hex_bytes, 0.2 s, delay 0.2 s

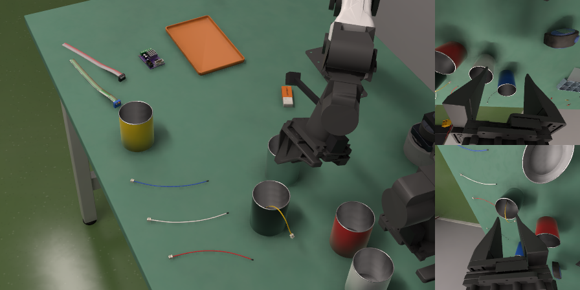R 153 903 835, -32 93 -21, 82 38 43, 32. L 385 902 620, -3 100 -7, 38 -5 -92, 75. Camera 1054, 2 72 69, 100 -3 0

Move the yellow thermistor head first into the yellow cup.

6C17E985B8467B462F91E800800800800800800000
